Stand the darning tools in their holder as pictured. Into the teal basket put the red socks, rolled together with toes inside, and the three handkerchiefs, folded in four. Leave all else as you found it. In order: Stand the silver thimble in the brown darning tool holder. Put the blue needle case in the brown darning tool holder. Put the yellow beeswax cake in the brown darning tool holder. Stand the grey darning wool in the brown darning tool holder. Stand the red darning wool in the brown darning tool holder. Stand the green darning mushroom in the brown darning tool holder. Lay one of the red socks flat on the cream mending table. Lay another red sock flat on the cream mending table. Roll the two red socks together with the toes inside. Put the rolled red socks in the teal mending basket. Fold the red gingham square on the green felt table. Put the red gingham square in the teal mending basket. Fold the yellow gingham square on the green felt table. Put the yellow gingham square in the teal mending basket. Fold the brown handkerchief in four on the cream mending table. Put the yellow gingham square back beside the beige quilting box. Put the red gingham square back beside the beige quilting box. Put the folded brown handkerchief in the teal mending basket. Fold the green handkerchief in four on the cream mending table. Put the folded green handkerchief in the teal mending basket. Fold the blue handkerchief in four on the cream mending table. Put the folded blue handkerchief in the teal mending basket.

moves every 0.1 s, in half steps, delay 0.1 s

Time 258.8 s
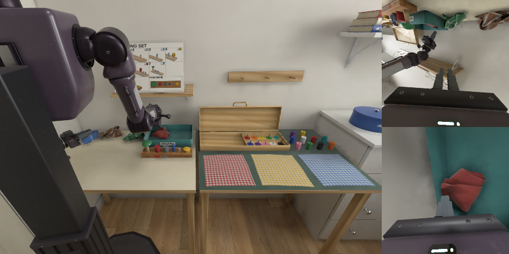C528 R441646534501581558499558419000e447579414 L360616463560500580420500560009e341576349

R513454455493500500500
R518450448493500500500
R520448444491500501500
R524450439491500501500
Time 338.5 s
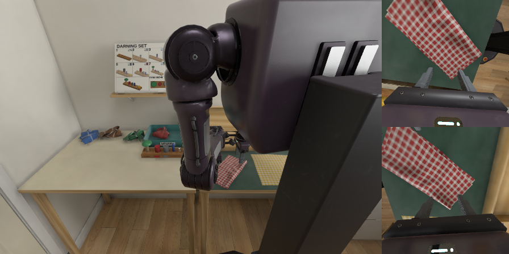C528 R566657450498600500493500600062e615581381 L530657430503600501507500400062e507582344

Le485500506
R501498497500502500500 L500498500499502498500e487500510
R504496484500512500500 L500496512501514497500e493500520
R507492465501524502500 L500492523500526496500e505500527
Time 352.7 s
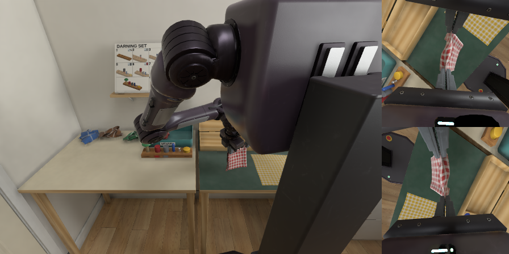C528 R570628440482597518455476586002e613582353 L547628427509594533552524418002e468566378

hold
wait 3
B500503499
B501510495
B502519491
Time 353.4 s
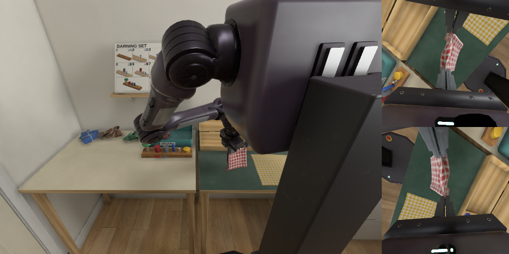C528 R570628440482597518455476586002e612582353 L547628427509594533552524418002e467566378

B502529486
B503538482
B504545479
B505551476
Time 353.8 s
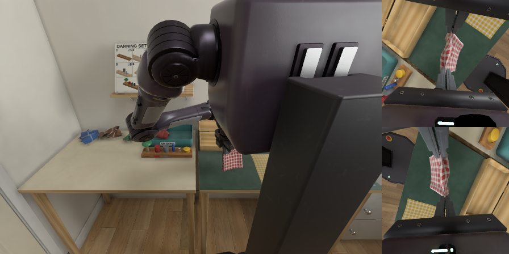C528 R563628438482597518458476588002e601582350 L539628426510594532548524416002e457566380

B505556474
B505560472
B506561471
B506561470
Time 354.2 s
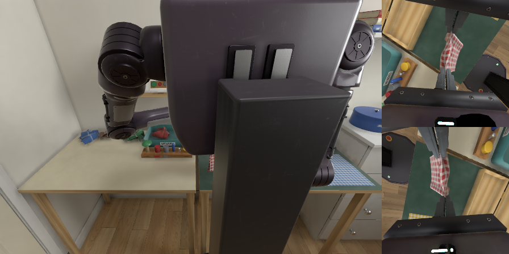C528 R546628435484597520465476591002e578582344 L522628425513594531541524412002e437566386

B506560471
B505557473
B505553475
B504547478
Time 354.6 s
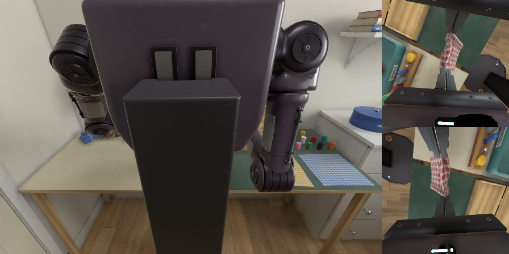C528 R528628434486597521473476593002e552582340 L503628426516594530534524409002e415566395

B504540481
B503532485
B502523489
B500514493
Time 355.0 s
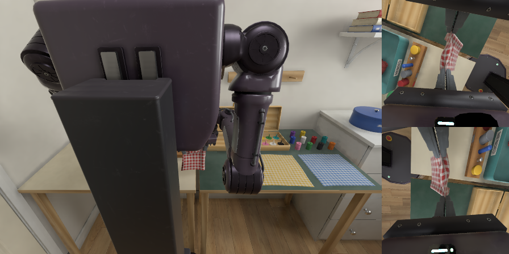C528 R515628434488597522479476595002e534582339 L490628428518594529528524407002e401566401

B501506496
B504508494
B510518488
B517531479
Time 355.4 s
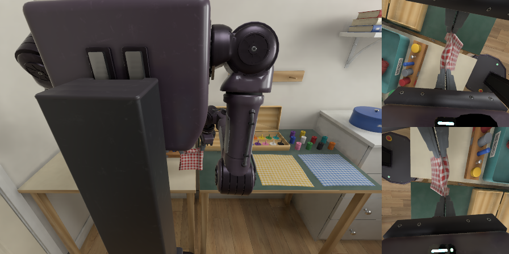C528 R513628434488597522481476595002e529582339 L488628428518594529526524407002e398566404

B524541472
B528549467
B530552465
B531553463
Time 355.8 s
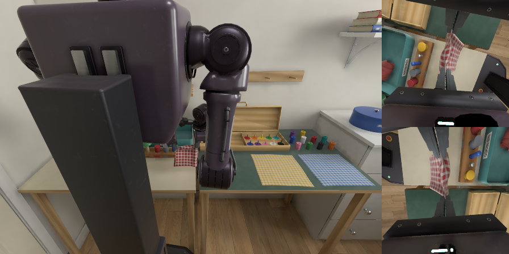C528 R504628442490597523488476596002e514582346 L479628438520594527519524405002e386565421

B530551464
B527547467
B523540472
B518531478
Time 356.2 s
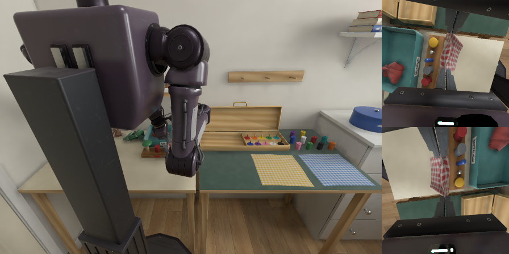C528 R494628454492597524499476597002e493582357 L468628453523594525509524403002e375566445

B512521486
hold
hold
hold
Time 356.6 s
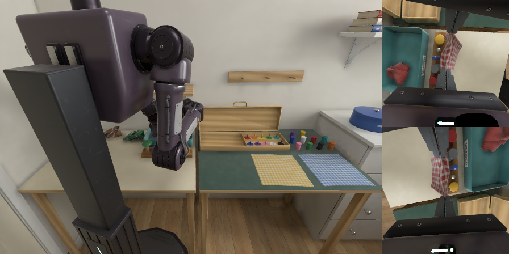C528 R490628459494597524503476597002e484582362 L464628460525594524504523403002e371566456

hold
hold
hold
hold
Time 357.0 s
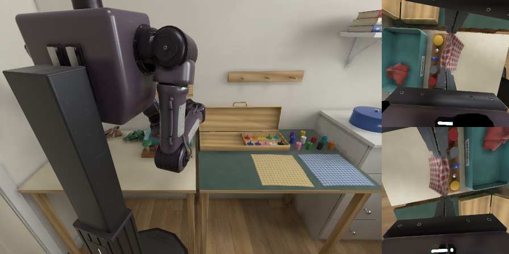C528 R491628458493597524503476597002e485582362 L465628458524594524504524403002e372566456

hold
hold
hold
hold
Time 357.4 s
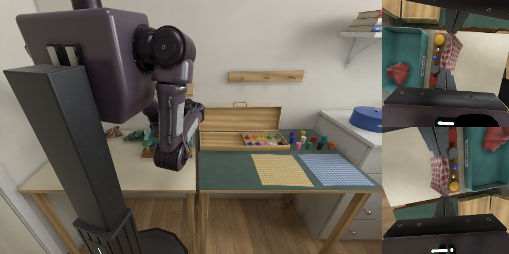C528 R490628459493597524503476597002e485582362 L465628459524594524504524403002e371566456

hold
hold
hold
hold
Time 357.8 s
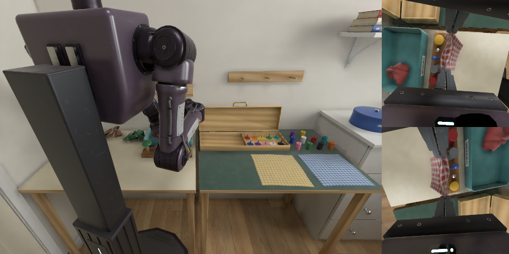C528 R491628459493597524503476597002e485582362 L465628459524594524504524403002e371566456

hold
Le496514481
L499498498e491530454
Le489536442
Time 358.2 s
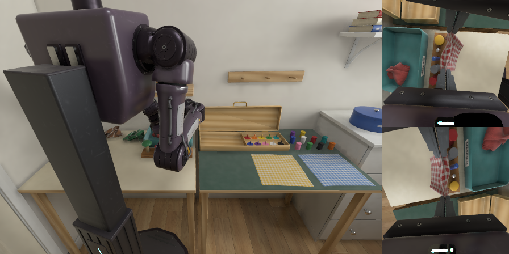C528 R491628459493597524503476597002e485582362 L465628459524594524504524403002e371567454

Le490534441
Le492530442
Le492524447
Le492518451
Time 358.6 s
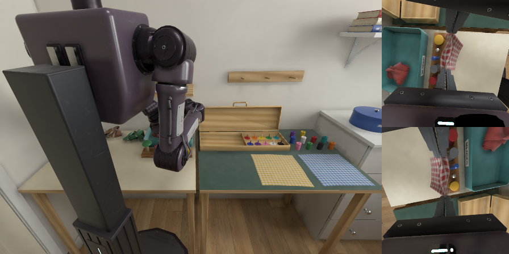C528 R491628458493597524503476597002e485582362 L465628459524594524504523403002e369575441

Le491514454
Le493510465
hold
hold
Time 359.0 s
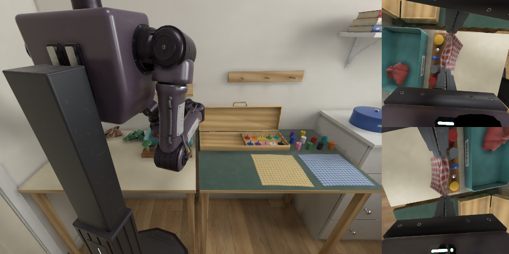C528 R491628458493597524503476597002e485582362 L465628459524594524504523403002e367578431

hold
hold
L499500498
hold
hold
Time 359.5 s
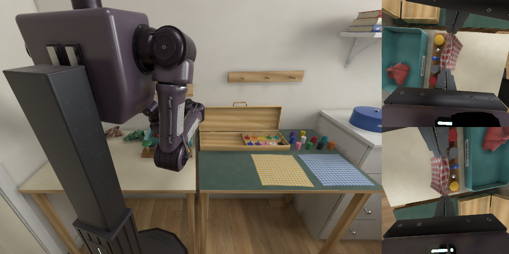C528 R491628459493597524503476597002e485582362 L465628459524594524504524403002e367578431

hold
R500494500 L499494498
R499470505509500499500 L498470504507498500500
R498446513516500500500 L496446514516494500500
R498446532521500499500 L497446534522492501500
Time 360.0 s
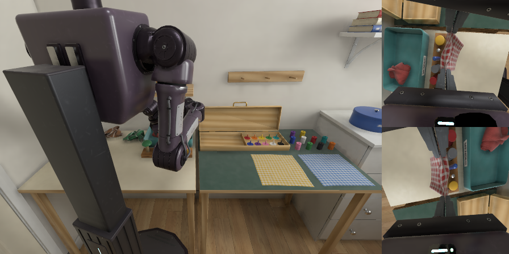C528 R491625459493596527503473596002e484582362 L465625460524594526505526403002e367578431

R499458557525502499500 L498460555523494500500
R502474573525502499500 L501476569523496500500
R504488577523502500500 L503488575522494501500
R501498576521502499500 L503498575521494499500
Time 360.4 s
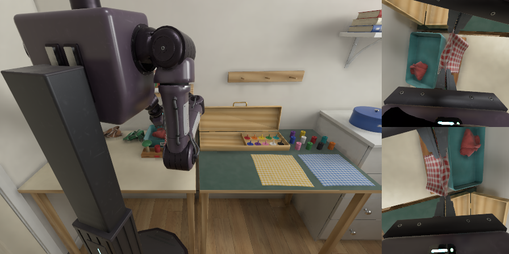C528 R490616470494590543504458590002e495582364 L464616470523588543509542410002e366573442

R500504572521502499500 L500504572520496498500
R499508570521502499500e555490535 L496508572518496499500
R499510570519500500500e537492539 L497510569516496500500
R499514570519500500500e525492543 L498514568516496500500
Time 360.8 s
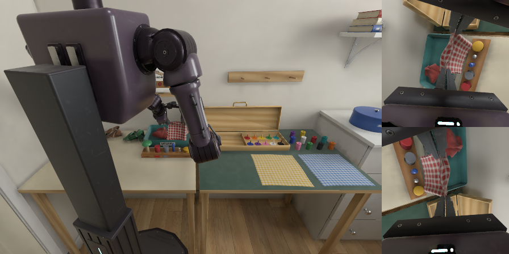C528 R491617487495583555505445583002e512580370 L465617487521580556513554417002e366562459

R504516565516502500500 L499514566514496501500
R503512540 L498508540509498499500
R500502512504500500500 L499502510
hold
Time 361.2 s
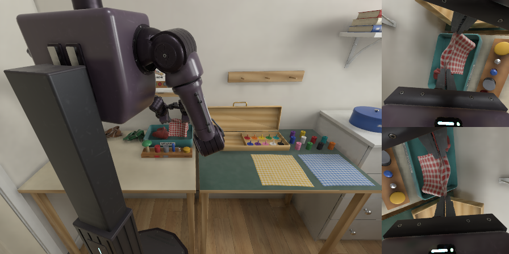C528 R491620500495577563505437577002e515579378 L465620501519575564515562423002e369554467

hold
L498498497
hold
R501502502
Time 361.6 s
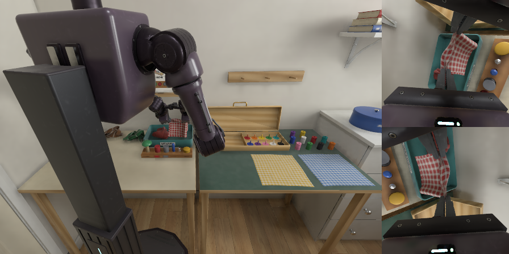C528 R491620500495577564505436577002e516579377 L465620500520574564515562423002e368553468

R501502502
L499500498
hold
hold
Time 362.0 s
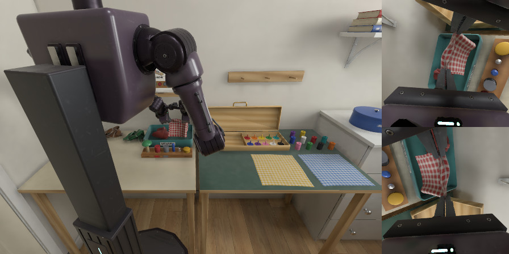C528 R491621501495577564505436577002e516579378 L465620501520575564515562423002e369553468

hold
hold
hold
hold
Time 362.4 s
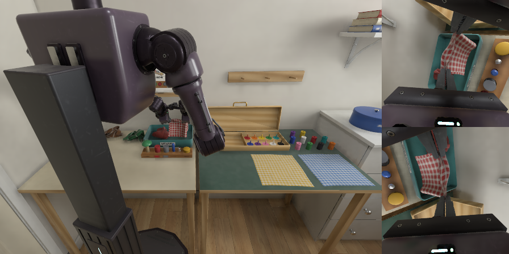C528 R491621500495577564505436577002e516579378 L465620501520574564515562423002e369553468

hold
hold
hold
hold
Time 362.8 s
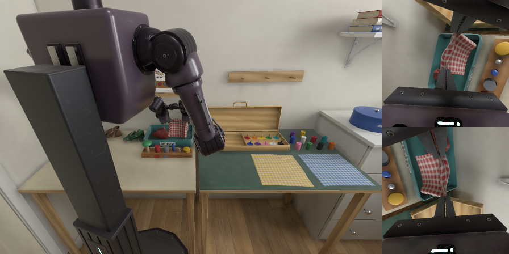C528 R491621500495577564505436577002e516579378 L465620501520574564515562423002e369553468

hold
hold
Le494518482
Le489532469
Le490534467
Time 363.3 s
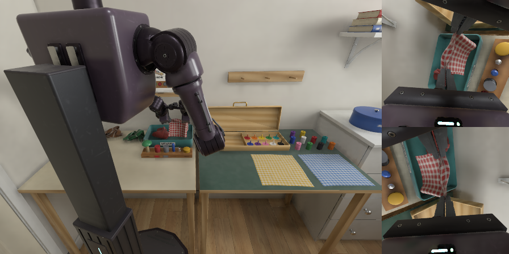C528 R491621501495577564505436577002e516578378 L465621501519575563515562423002e368555466

Le492532467
Le497530467
L499498498e501530467
Le505530465
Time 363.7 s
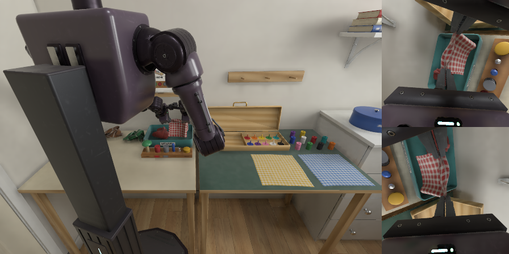C528 R491621500495577564505436577002e516579378 L465620501520575564515562423002e366562459

Le506530464
Le510530462
Le513530460
Le515526463
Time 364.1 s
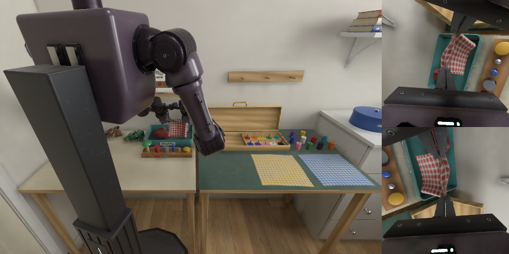C528 R491621500495577564505436577002e516579378 L465620501520575563515562423002e367569450

hold
hold
hold
hold
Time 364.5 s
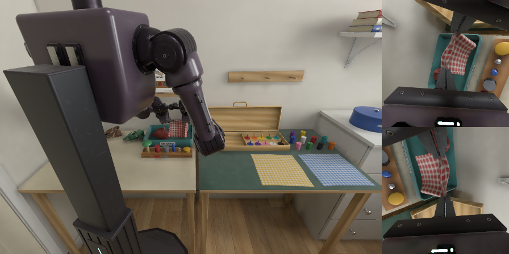C528 R491621500495577564505436577002e516579378 L465620501519574564515562423002e368572446

hold
hold
hold
hold
hold
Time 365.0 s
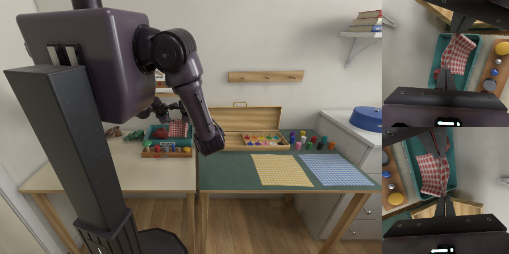C528 R491621500495577564505436577002e516579378 L465620501520574564515562423002e368572446

hold
R499498498
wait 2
R499512533506502499500 L499512533507498500500
R501526569513502499500 L499526570512496500500
R502536587513500499500 L501534588513496499500
R502536590513500499500 L499538589513498499500
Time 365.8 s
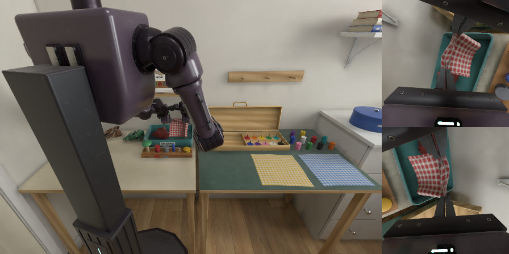C528 R491625510496573568506432573002e515578383 L465624510518571568516566427002e371572447

R500534586513502499500 L498536587512498500500
R498530580512502500500 L498530580510498501500
R499524573511500498500 L497524574510498501500
R501520564509500499500 L497520567509498499500
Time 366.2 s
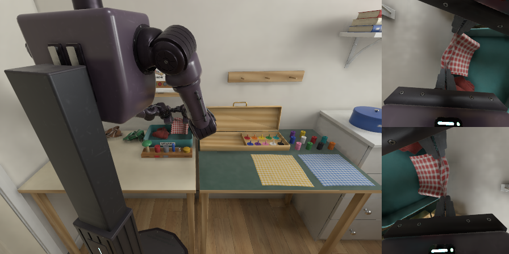C528 R491632529496567574506426567002e511576399 L465632530517565574517572433002e378572449

R502516555 L499516554506498499500
R501512541 L500514539
R501506521 L499506522
hold
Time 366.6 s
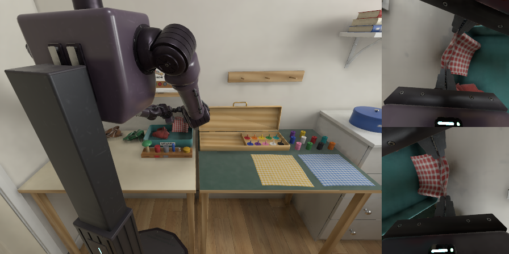C528 R491636541496565576506424565002e506571413 L466636541516562577518574436002e386570452

hold
hold
hold
hold
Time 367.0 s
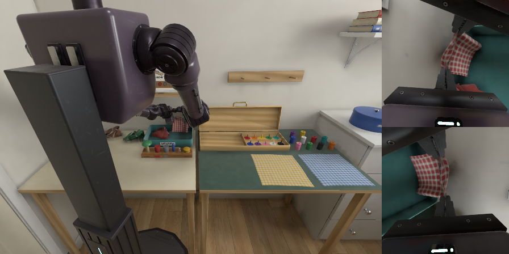C528 R491636541496565576506424565002e505570414 L465636541516562577518574436002e386570452

R501498497
hold
hold
hold
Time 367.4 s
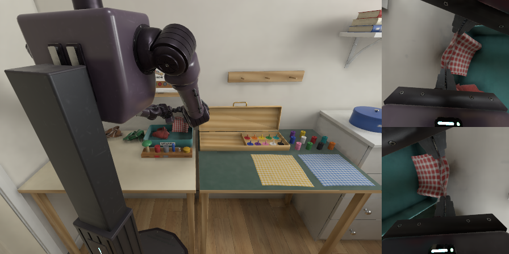C528 R491636541496565576506424565002e505570413 L466636541516562576518574436002e386570452

R501496497502500499500
hold
hold
hold
R500506488498500501500 L498506492498500501500
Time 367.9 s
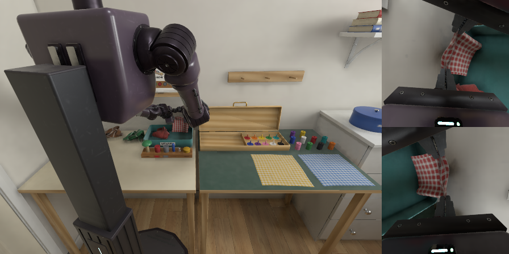C528 R491636541496564577506424564002e505570413 L466636541516562576518574436002e386570452

R499514479496500500500 L498514480496502500500
R500518465493500500500 L499516466493502500500
R500516456490500499500 L498516457491502501500
R500520449487500498500 L497520451488502500500
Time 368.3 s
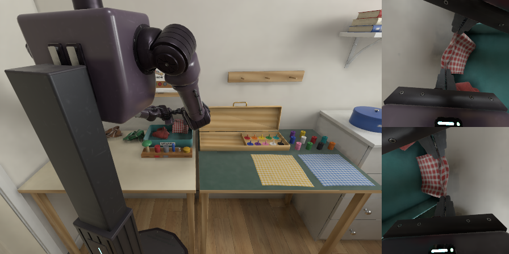C528 R491640536496567574506427568002e506572411 L465639536517566573517572432002e385571451

R500524449486500499500 L497524448486502499500
R501530451482500501500 L499528452484504500500
R500530456482498501500 L498530457484504500500
R501518474 L498518473489502502500
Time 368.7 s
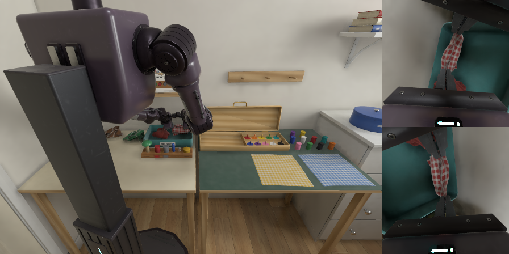C528 R491645525495576565506435576002e508574405 L465645526519573565515564424002e382573447

R500506488497500499500 L498506489
L499498498500500500500
hold
hold
hold
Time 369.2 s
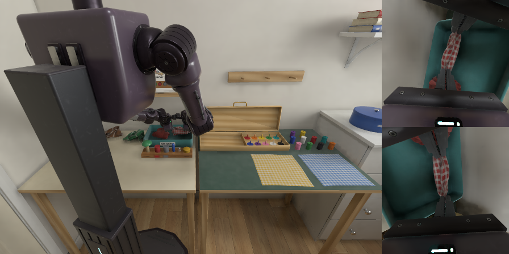C528 R491647523495577563505437578002e508575404 L465647524519575563514561422002e382574445

hold
hold
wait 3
R500514481490500499500 L499514482491502501500
R500530465479498501500 L499532466481504500500
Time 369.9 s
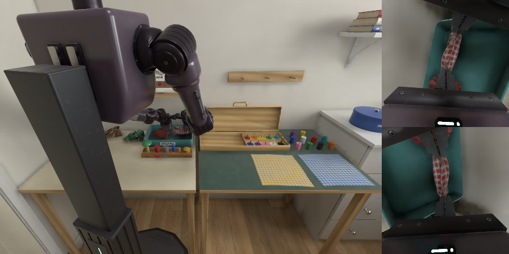C528 R491647523495577563505437578002e508575404 L465647524519575563514561422002e382574445

R498536462478498502500 L498538462477506500500
R500534465477498500500 L499534463477506500500
R500534468478498499500e483496519 L500534468479506501500
R499530470479500501500 L499534470479504501500
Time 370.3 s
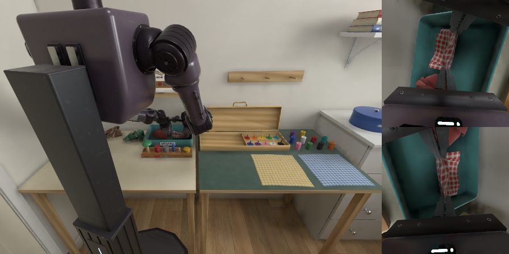C528 R491655516494587550504450587002e508574405 L465654516522584550511548413002e382576442

R498528473479500501500 L496528474479504501500
R499522479481498500500 L498522478482504501500
R499520482484498500500 L499518482486504499500
R501514486488500500500 L500512488488504500500
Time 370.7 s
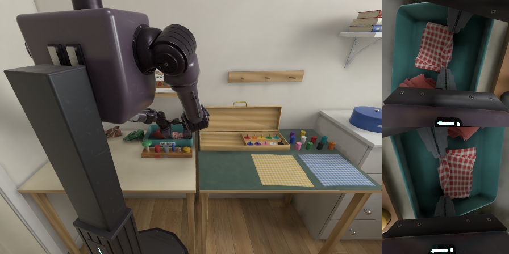C528 R491661511494593536504464593003e505573409 L465661511523590536508535407002e386576441

R499506491493500500500 L498506492
R500500496
hold
hold
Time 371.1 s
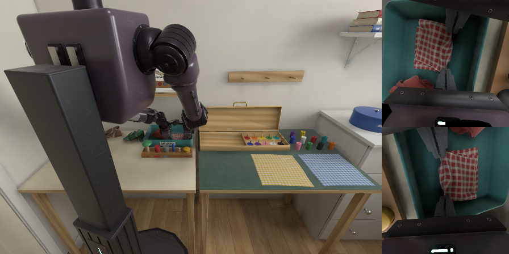C528 R491663509493595531503469595003e504572412 L465663510523592531506530405002e387576441

hold
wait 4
R500498496497500499513 L498498497497500499515
R501498495496500500500 L500498496496500500514
R501500495493500500500 L500498496491502501500
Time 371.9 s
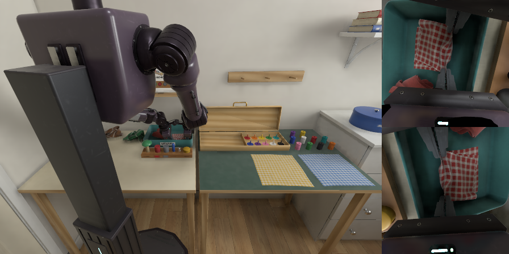C528 R491663509493595530503470595003e504572412 L465663509524592530506529405002e387576441

R500500493488500500500 L499498494488504500500
R499500491486498499500 L498498492487504501500
R497496490487498501500 L500498488487502501500
R497494488488500500500 L499496487488502500500
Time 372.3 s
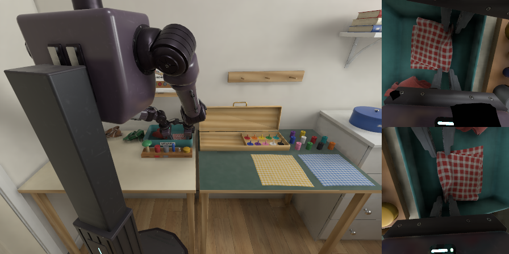C528 R491664508493597521502479598016e502569416 L465663508524595521504521402016e389576442

R497494483490500499500 L500494484491502501500
R498490485 L500490488496502500500
R501484490500500500500 L499488491
R502480496510500501500 L497480499509498499500
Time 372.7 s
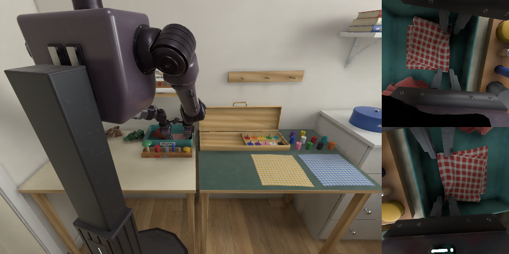C528 R491662506494599516502484599016e502569417 L465662506524596516502516401016e391575442

R499472503519500500500 L498472504519494500500
R501466506525502499500 L499466505526494501500
R500464512531502501500 L500464512530492499500
R499466517532502500500 L501466518531492498500
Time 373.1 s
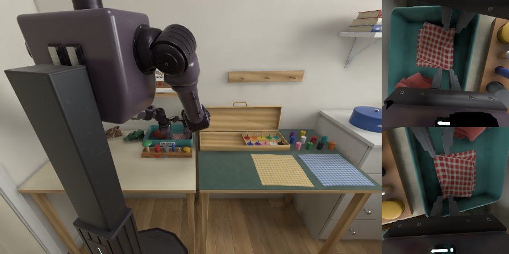C528 R491656507494595531503470595016e506573408 L465656507523592531506530405016e384577440

R499468522532502500500 L502468522532492500500
R499474526530502499500 L499474526528494500500
R498480524523502500500 L498480524523496500500
R500488516514502501500 L499488514513496499500
